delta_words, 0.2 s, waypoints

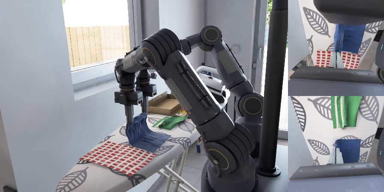R -15 366 1101, 0 100 0, 87 0 -49, 2. L -77 367 989, 0 100 0, 87 0 -49, 1. Base. Camera 1399, -1 26 96, 100 5 0

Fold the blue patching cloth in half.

R left 8 down 9 away 5 tipaway 0 close 2 L left 8 down 9 away 5 tipaway 0 close 1 B500500500
